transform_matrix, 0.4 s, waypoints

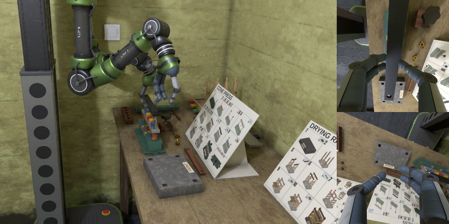R 338 -405 333, 0 0 -100, -43 90 0, 29, tips 0 -24 146, 12 23 146, -12 23 146. L 353 -69 192, -3 0 -100, 100 0 -3, 22, tips 0 19 144, 12 -20 146, -12 -20 146. Base. Camera 55 -1466 700, 25 90 -36, 97 -25 5
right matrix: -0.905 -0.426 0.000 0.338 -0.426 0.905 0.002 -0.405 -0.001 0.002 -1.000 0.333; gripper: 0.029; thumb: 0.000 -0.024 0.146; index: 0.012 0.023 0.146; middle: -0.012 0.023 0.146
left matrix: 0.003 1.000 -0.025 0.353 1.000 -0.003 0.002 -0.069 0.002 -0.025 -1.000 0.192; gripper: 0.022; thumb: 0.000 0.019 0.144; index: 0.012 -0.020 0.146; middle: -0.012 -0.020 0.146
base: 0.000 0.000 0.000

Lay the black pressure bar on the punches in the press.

right matrix: -0.905 -0.426 0.001 0.338 -0.426 0.905 0.001 -0.405 -0.001 0.001 -1.000 0.333; gripper: 0.030; thumb: 0.000 -0.023 0.145; index: 0.012 0.022 0.146; middle: -0.012 0.022 0.146
left matrix: -0.008 1.000 -0.024 0.353 1.000 0.008 0.000 -0.069 0.001 -0.024 -1.000 0.182; gripper: 0.007; thumb: 0.000 0.001 0.137; index: 0.012 -0.004 0.140; middle: -0.012 -0.004 0.140
base: 0.000 -0.001 0.000
